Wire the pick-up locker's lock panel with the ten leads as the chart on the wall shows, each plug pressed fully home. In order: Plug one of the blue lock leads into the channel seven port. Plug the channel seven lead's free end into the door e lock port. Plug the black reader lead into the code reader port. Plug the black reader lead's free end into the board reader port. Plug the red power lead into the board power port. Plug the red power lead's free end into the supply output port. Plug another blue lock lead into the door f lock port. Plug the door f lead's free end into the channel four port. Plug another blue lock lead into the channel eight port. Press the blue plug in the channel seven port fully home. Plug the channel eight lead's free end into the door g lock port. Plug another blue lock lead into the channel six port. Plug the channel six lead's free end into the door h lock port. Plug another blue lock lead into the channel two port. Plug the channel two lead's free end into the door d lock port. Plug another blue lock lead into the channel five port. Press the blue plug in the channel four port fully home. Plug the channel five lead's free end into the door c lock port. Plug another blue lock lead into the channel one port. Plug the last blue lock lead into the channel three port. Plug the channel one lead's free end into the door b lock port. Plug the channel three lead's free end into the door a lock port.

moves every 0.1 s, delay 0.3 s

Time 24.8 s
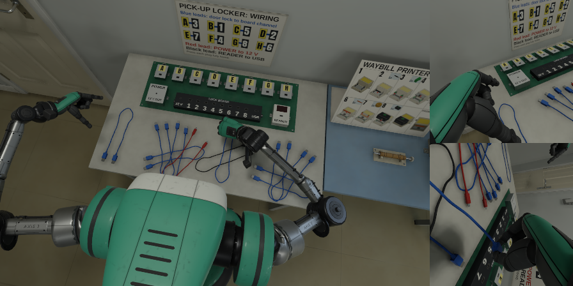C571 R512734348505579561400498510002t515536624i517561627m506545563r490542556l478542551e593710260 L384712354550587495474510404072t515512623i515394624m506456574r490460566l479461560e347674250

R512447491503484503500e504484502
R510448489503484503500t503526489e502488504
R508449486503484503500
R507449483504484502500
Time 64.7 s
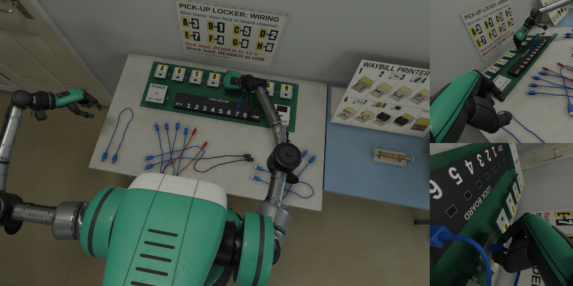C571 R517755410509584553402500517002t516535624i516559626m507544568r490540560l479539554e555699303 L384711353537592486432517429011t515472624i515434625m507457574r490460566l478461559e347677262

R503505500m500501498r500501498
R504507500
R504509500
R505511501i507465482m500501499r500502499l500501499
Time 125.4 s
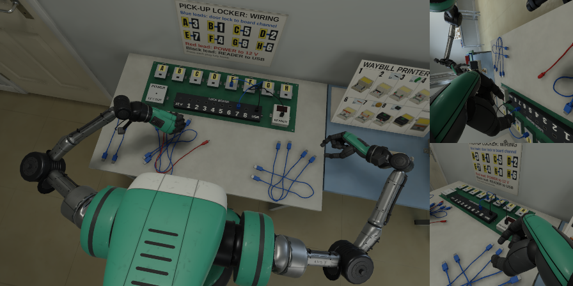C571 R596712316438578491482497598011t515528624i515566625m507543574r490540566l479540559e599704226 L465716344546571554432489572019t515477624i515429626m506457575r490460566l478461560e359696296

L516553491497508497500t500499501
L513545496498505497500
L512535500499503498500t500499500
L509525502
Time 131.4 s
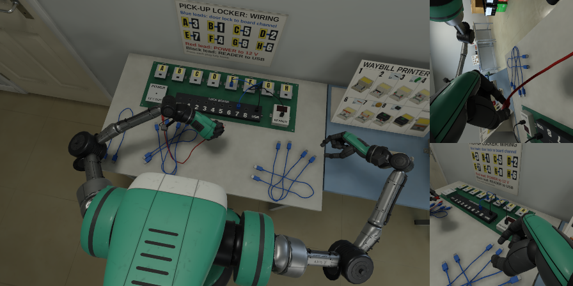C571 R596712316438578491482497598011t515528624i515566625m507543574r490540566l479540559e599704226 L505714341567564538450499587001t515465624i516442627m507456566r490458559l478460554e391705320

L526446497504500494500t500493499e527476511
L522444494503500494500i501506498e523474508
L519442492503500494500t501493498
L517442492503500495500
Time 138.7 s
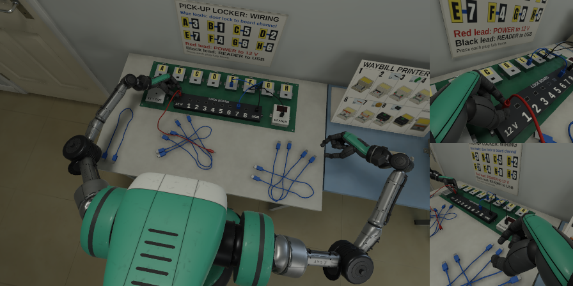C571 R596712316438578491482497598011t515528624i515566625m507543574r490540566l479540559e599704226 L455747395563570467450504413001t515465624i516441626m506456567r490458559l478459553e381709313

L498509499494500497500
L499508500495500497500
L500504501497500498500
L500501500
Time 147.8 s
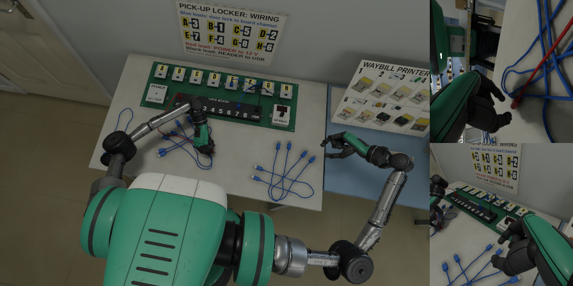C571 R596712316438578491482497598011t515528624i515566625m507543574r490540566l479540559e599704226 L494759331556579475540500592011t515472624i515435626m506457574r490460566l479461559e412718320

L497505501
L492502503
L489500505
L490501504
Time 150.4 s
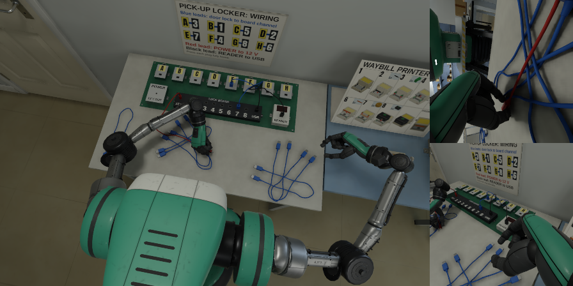C571 R596712316438578491482497598011t515528624i515566625m507543574r490540566l479540559e599704226 L490762332556578472545500589003t515465625i515437627m506457574r490460566l479461559e410719320

Lt500496498i502512497
Lt501491496i503518495m500500497r500500497l500500498
Lt501489496i503520494
Lm500500497r500500497l501500497
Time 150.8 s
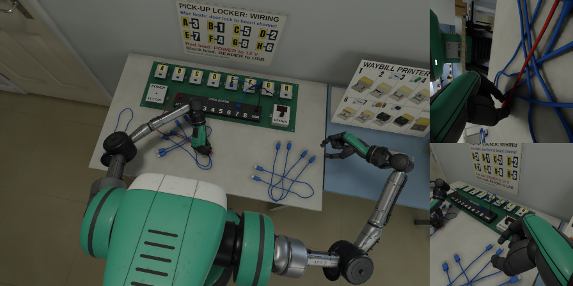C571 R596712316438578491482497598011t515528624i515566625m507543574r490540566l479540559e599704226 L490762332556578472545500589000t515462625i515437627m506457574r490460566l479461559e410719320

Lm500500497r500500497
Lm500500497r500500497l501500498
Lm500500497r500500497l500500498
hold
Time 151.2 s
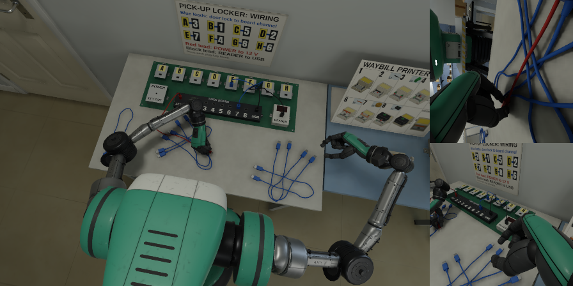C571 R596712316438578491482497598011t515528624i515566625m507543574r490540566l479540559e599704226 L490762332556578472545500589000t515460624i515438627m506457571r490460563l479461557e410719320

L501502502m500500497r500499497l500500498
L501492502
L500480502501499500500m500500497r500499498l500499498
L498468503500495502500
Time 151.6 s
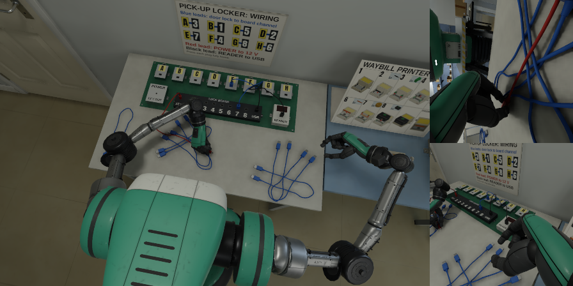C571 R596712316438578491482497598011t515528624i515566625m507543574r490540566l479540559e599704226 L490762332556578472545500589000t515461624i515439627m507456567r490460560l479460554e410719320

L494463506499489504500m500499498r500499498l500499498
L491462509498482506500
L489464511497477508500e478485501
L487468513495474509500m500499499r499498499l500499499
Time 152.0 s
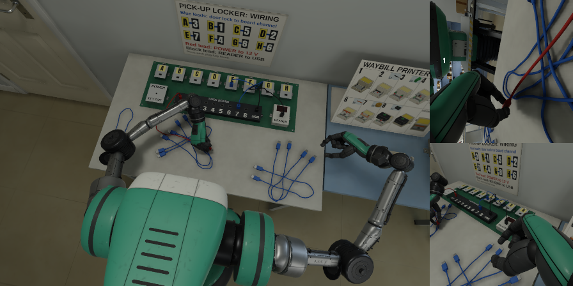C571 R596712316438578491482497598011t515528624i515566625m507543574r490540566l479540559e599704226 L489751334555580476538501592000t515463624i516441627m507456564r490459557l479459552e408715321

L486471515494473509500
L485477516493472509500
L484482518492472509500
L484487519491472509500
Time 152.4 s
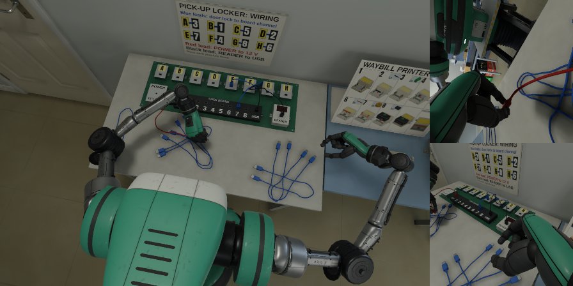C571 R596712316438578491482497598011t515528624i515566625m507543574r490540566l479540559e599704226 L484738339551585490503510599000t515463624i516441627m507455563r490457556l478458551e398710321

L483489520490472508500e480491495
L483492521489471507500e480492494
L483494521488471507500e481494493
L483496520487471507500e483496492
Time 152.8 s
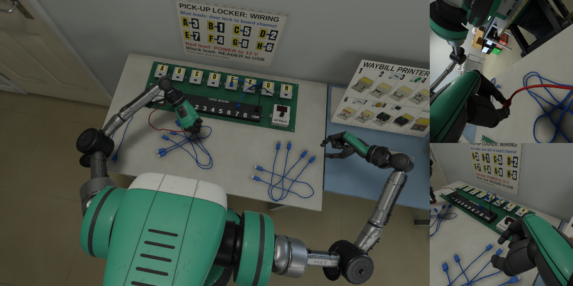C571 R596712316438578491482497598011t515528624i515566625m507543574r490540566l479540559e599704226 L476732347542591498462519590000t515463624i516441627m507455563r490457556l478458551e390707319

L483496520487472506500e483496492
L483497520486472505500e484496492
L484498520485472504500e485497491
L484499521485472503500e485497491
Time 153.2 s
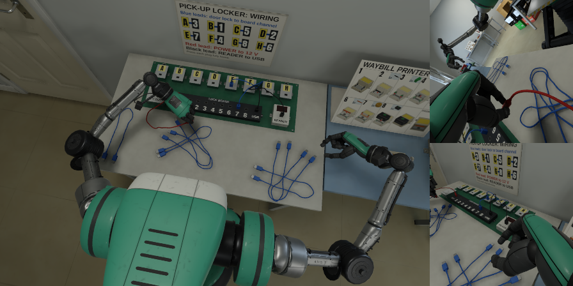C571 R596712316438578491482497598011t515528624i515566625m507543574r490540566l479540559e599704226 L469730356534594497427528563000t515463624i516441627m507455563r490457556l478458551e383705316

L483500521484472502500e486498491
L482501521483472501500e486498490
L482500520483473500500
L481501520483473500500
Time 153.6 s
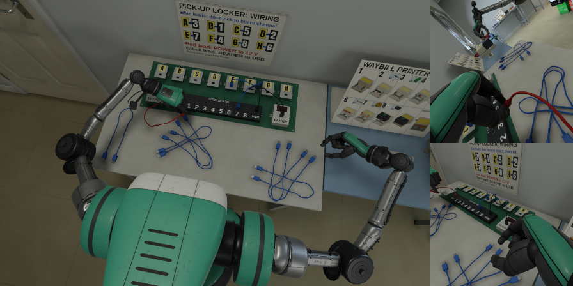C571 R596712316438578491482497598011t515528624i515566625m507543574r490540566l479540559e599704226 L462729364532594488409534522000t515463624i516442627m507455563r490457556l478458551e377704312

L481501520483473499500
L481501521483474498500
L480502521483474497500
L479502521483474496500
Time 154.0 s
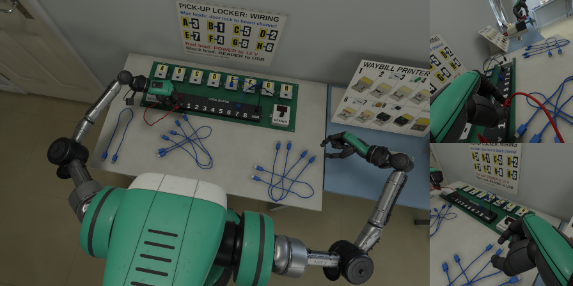C571 R596712316438578491482497598011t515528624i515566625m507543574r490540566l479540559e599704226 L455729372539590479409534477000t515463624i516442627m507455563r490457556l478458551e372703308

L478503521483474495500
L478504521483475494500e490496491
L476504522483475493500
L474506522484476493500
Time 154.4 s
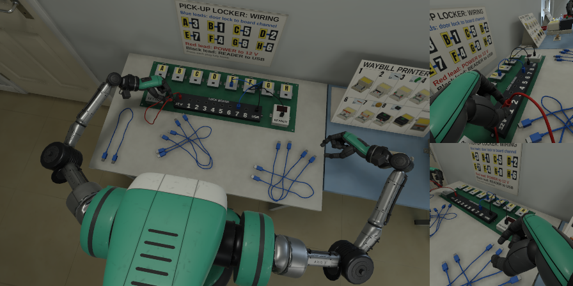C571 R596712316438578491482497598011t515528624i515566625m507543574r490540566l479540559e599704226 L447730380553581474427528438000t515463624i516442627m507455563r490457556l478458551e368703304

L473508522484477492500
L472511522486478492500
L473515522488481493500
L477521519492488495500
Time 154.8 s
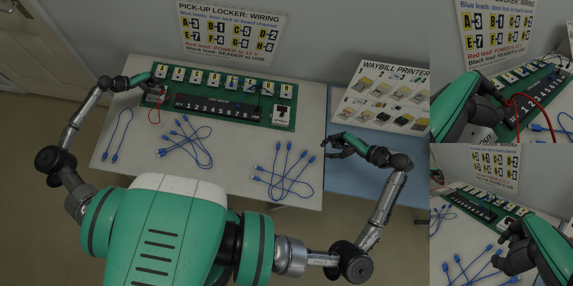C571 R596712316438578491482497598011t515528624i515566625m507543574r490540566l479540559e599704226 L437732390569568478456516412000t515463624i516442627m507455563r490457556l478458551e365702301

L482527515
L489527509499498500500
L495523504
L498513501
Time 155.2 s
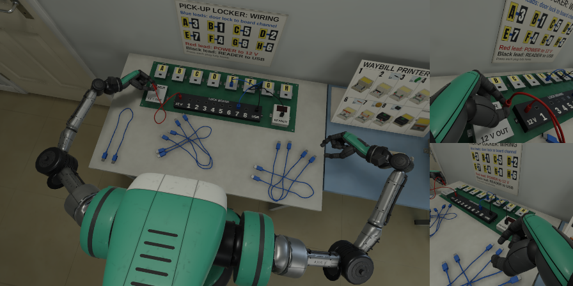C571 R596712316438578491482497598011t515528624i515566625m507543574r490540566l479540559e599704226 L427740398578560483473508404000t515463624i516442627m507455563r490457556l478458551e366705302

hold
hold
hold
hold
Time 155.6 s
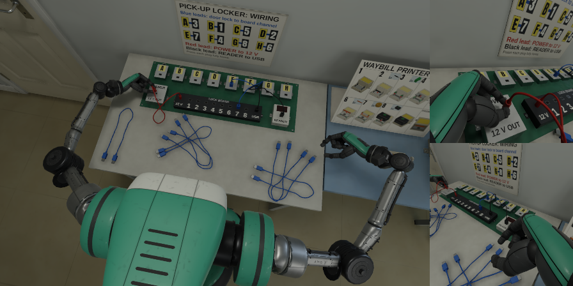C571 R596712316438578491482497598011t515528624i515566625m507543574r490540566l479540559e599704226 L426746399578560484474507404000t515463624i516442627m507455563r490457556l478458551e368708302

hold
hold
hold
hold
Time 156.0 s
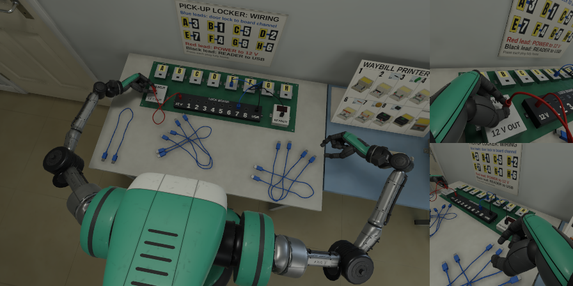C571 R596712316438578491482497598011t515528624i515566625m507543574r490540566l479540559e599704226 L426746399578561484474507404000t515463624i516442627m507455563r490457556l478458551e368708302

hold
hold
hold
hold
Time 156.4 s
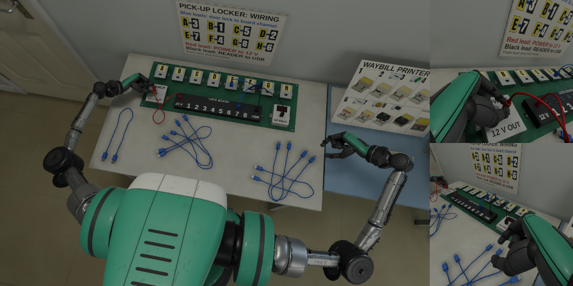C571 R596712316438578491482497598011t515528624i515566625m507543574r490540566l479540559e599704226 L426746399578561484474507404000t515463624i516442627m507455563r490457556l478458551e368708302

hold
hold
hold
hold
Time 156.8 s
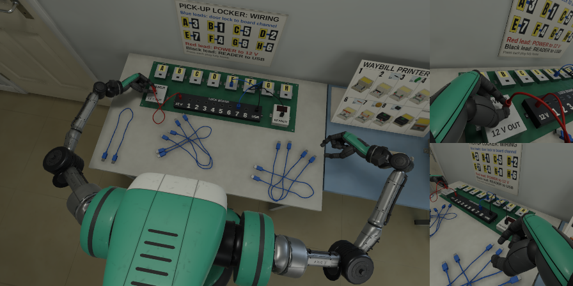C571 R596712316438578491482497598011t515528624i515566625m507543574r490540566l479540559e599704226 L426746399578561484474507404000t515463624i516442627m507455563r490457556l478458551e368708302

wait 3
L500502501498500501500
L501505502495500502500e504495507
L501506502493500502500
L501505502493500502500
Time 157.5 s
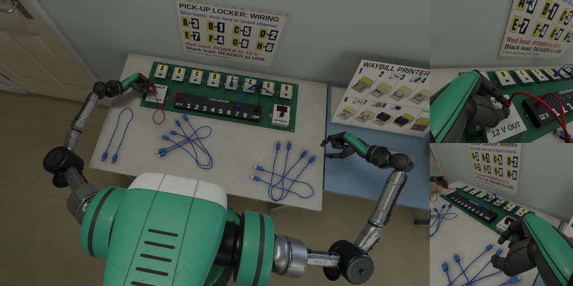C571 R596712316438578491482497598011t515528624i515566625m507543574r490540566l479540559e599704226 L426746399578561484474507404000t515463624i516442627m507455563r490457556l478458551e368708302

L501503501496500502500
hold
hold
hold
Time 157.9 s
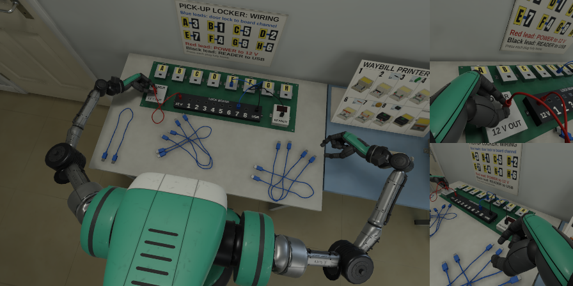C571 R596712316438578491482497598011t515528624i515566625m507543574r490540566l479540559e599704226 L426749400576561478474497403000t515463624i516442627m507455563r490457556l478458551e370706306

hold
hold
L500500500
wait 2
L500501499
L500502499499500500500
L500503499
L500504500
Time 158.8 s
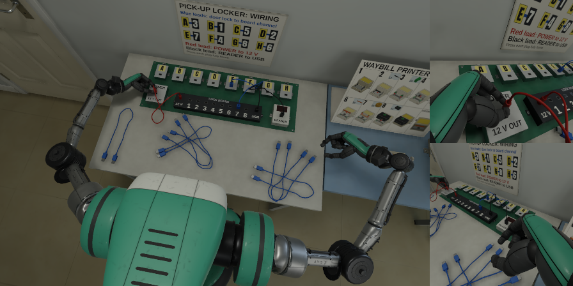C571 R596712316438578491482497598011t515528624i515566625m507543574r490540566l479540559e599704226 L426749400576561478474497403000t515463624i516442627m507455563r490457556l478458551e370706305

L500504500
L500503500t500494498i501506498
Lt501493497i502507497
Lt500499501i500501501m500502511r500503510l501503509
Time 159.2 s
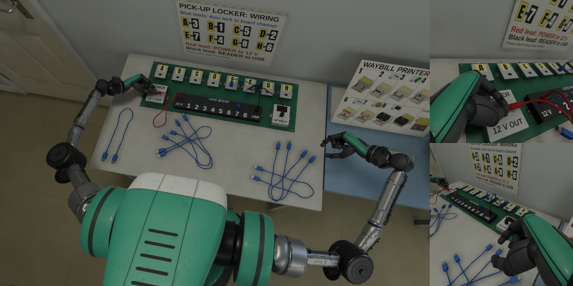C571 R596712316438578491482497598011t515528624i515566625m507543574r490540566l479540559e599704226 L426751400576561478474496403000t515459623i517448625m507455563r490457556l478458551e371707306

L500500499
hold
Lt500498499i500504498
L500497500t501495498i501507498
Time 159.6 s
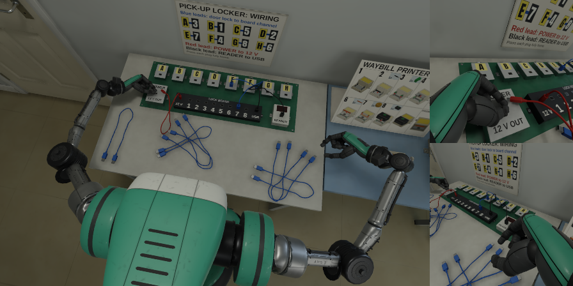C571 R596712316438578491482497598011t515528624i515566625m507543574r490540566l479540559e599704226 L426751399576561478474496403000t515460624i517447626m507457571r490460563l479461557e371707306

L500487500501501502500t500500499i500501500
L501476500503503504500t500508500i498486502
L502471500507506510500t500514500i498482501
L504472499512510517500t500514500i498481501
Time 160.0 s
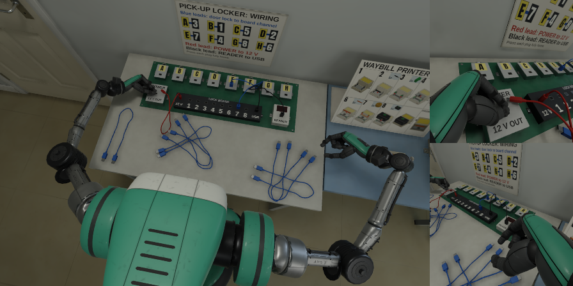C571 R596712316438578491482497598011t515528624i515566625m507543574r490540566l479540559e599704226 L426750399576561478474496403000t515461625i517450625m507457574r490460566l479461560e371707306

L506472499516513523500i499486499
L506473498518514526500i500495499
L508475498518515526500i500500499
L511478496518516526500e501479505
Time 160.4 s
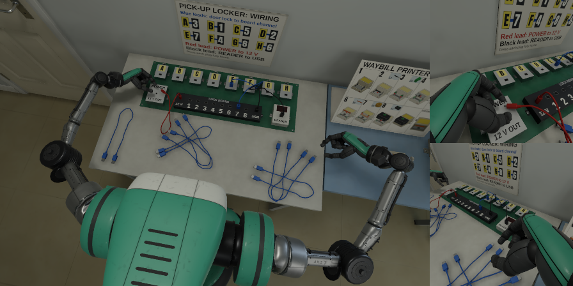C571 R596712316438578491482497598011t515528624i515566625m507543574r490540566l479540559e599704226 L427739399557580480462504408016t515475624i515431627m507457574r490460566l479461560e368699306

L517483495519516527500e502482504
L521489493519515527500
L524496492518514525500
L523503492516513523500
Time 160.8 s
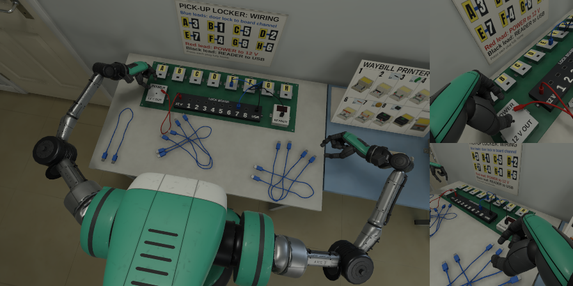C571 R596712316438578491482497598011t515528624i515566625m507543574r490540566l479540559e599704226 L429731399524597492443508418018t515476624i515431626m507457574r490460566l479461560e368693307

L516512495513511519500
L508520498509508513500
L501523501505504507500
L498522502
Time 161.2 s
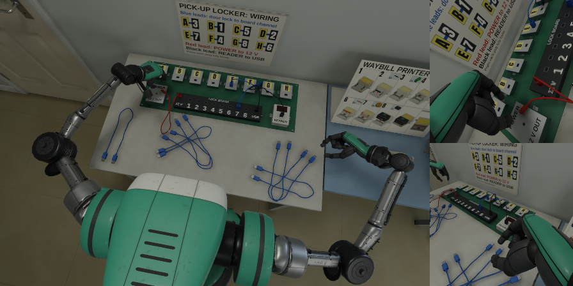C571 R596712316438578491482497598011t515528624i515566625m507543574r490540566l479540559e599704226 L437732397487598517425502434018t515476624i515431626m507457574r490460566l479461560e371690310

L498513502
hold
L500500499
hold
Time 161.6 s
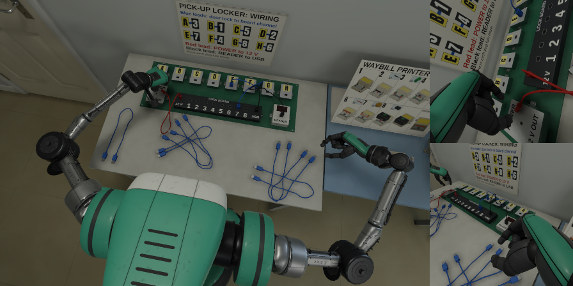C571 R596712316438578491482497598011t515528624i515566625m507543574r490540566l479540559e599704226 L437740398482596522423500436018t515476624i515431626m507457574r490460566l479461560e371692310

L500501500t500498500i500502500
L500509502
L500518503501499501500
L499523504e503505502
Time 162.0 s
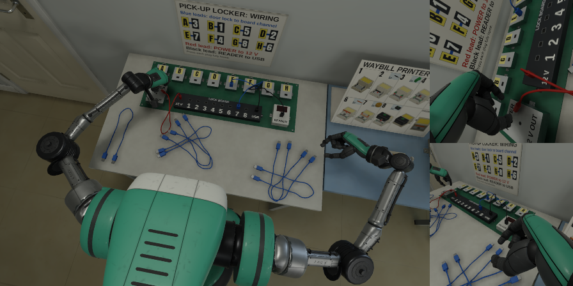C571 R596712316438578491482497598011t515528624i515566625m507543574r490540566l479540559e599704226 L437740398482596522423500436018t515476624i515431626m507457574r490460566l479461560e371692310

L499522504502499501500e503503503
L499518503
L499513502
L499507501
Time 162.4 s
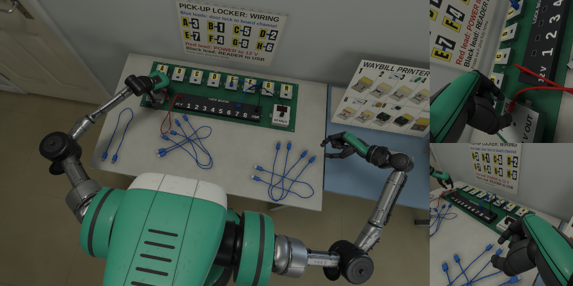C571 R596712316438578491482497598011t515528624i515566625m507543574r490540566l479540559e599704226 L437748399481595523424500435015t515475624i515432626m507457574r490460566l479461560e372694311

hold
hold
hold
hold
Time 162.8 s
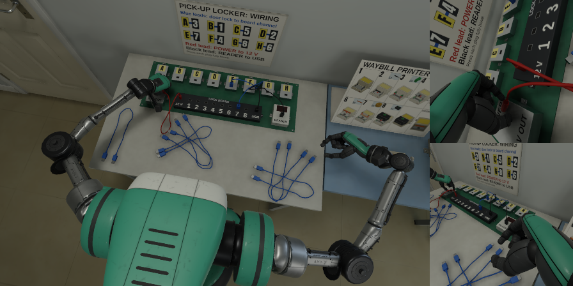C571 R596712316438578491482497598011t515528624i515566625m507543574r490540566l479540559e599704226 L437752400480595523424500435015t515475624i515432626m507457574r490460566l479461560e373695311

Lt500497500i500504500
Lt500495500i500506500
Li500507500
Lt500495500i501507500
Lt500496500i501507500
Lt500496500i501507500
Lt500496500i501507499
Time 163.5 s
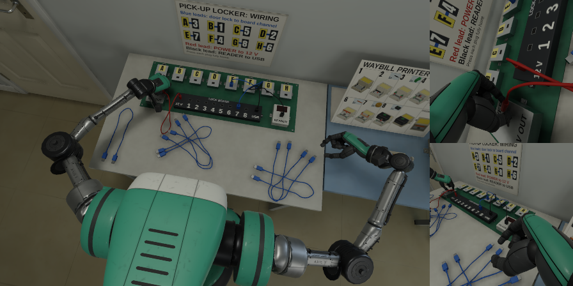C571 R596712316438578491482497598011t515528624i515566625m507543574r490540566l479540559e599704226 L437752400480595523424500435007t515470624i515439626m507457574r490460566l479461560e373695311

Lt501497499i501505498
Lt501492497i501508496m500500498r500499498l500499498
Lt501490497i501509497m500500497r500500497l501500497
Lm500500497
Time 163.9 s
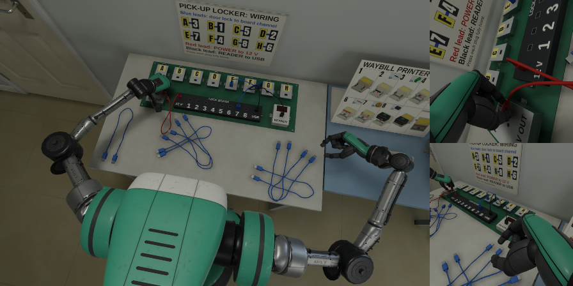C571 R596712316438578491482497598011t515528624i515566625m507543574r490540566l479540559e599704226 L437752400480595523424500435003t515468625i516444626m507457574r490460566l479461560e373695311

Lm500500497r500500497l501499497
Li502510497m500500497r500500497l501500497
Lm500500497
Lm500500497r500499497l500500498
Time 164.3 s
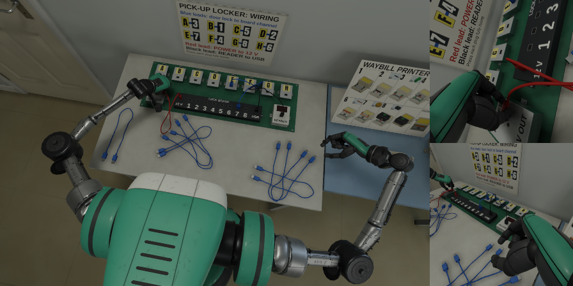C571 R596712316438578491482497598011t515528624i515566625m507543574r490540566l479540559e599704226 L437752400480595523424500435002t515467624i516444626m507456571r490460562l479461556e373695311

hold
L500498500m500500497r500499497l500499498
L500493500499499499500
L500489500498497496500m500500497r500499498l500499498
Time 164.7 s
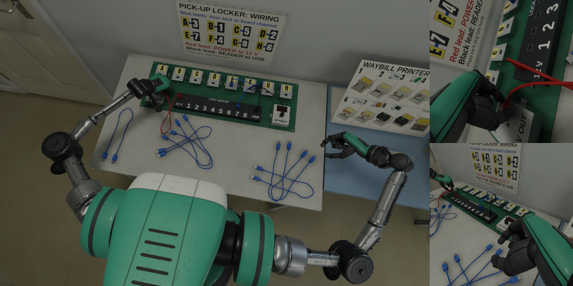C571 R596712316438578491482497598011t515528624i515566625m507543574r490540566l479540559e599704226 L437752400480595523424500435002t515467624i517444626m507456567r490459559l479460554e373695311

L498488500497492491500
L497489501495488486500
L496490501493486482500m500499499r500499499l500499499
L494491502492485480500
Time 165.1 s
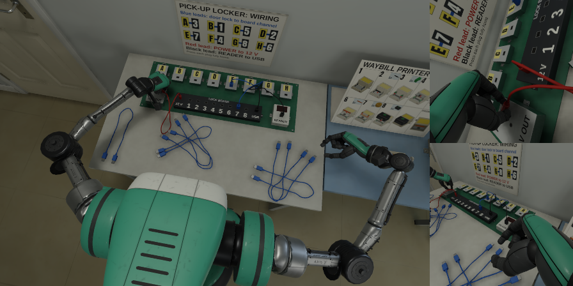C571 R596712316438578491482497598011t515528624i515566625m507543574r490540566l479540559e599704226 L437749400485597520427503431002t515467624i517444626m507456564r490458557l478459551e372694310

L493492501492484479500
L492494501492484479500
L491495500493484479500
L491497500493484480500
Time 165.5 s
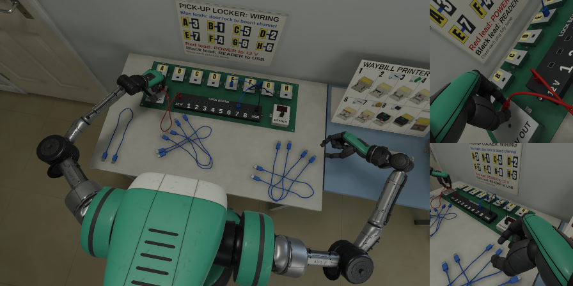C571 R596712316438578491482497598011t515528624i515566625m507543574r490540566l479540559e599704226 L435745400509599509446513417003t515467624i517444626m507455563r490458556l478458551e369695307

L491497500492484480500
L490498500492484479500
L489500500492483479500
L489500499492484480500e491499489
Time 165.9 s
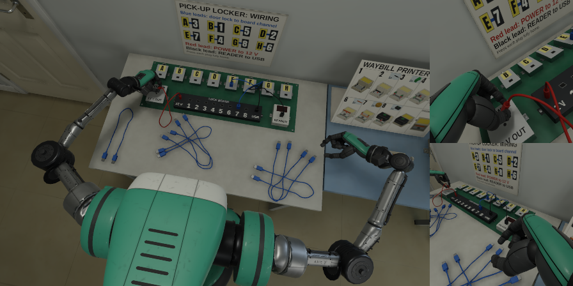C571 R596712316438578491482497598011t515528624i515566625m507543574r490540566l479540559e599704226 L433743400536593505471516406003t515467624i517444626m507455563r490458556l478458551e365697303

L489501499493485480500e491498489
L489501499494485481500
L491505499494487484500
L494505499495490487500
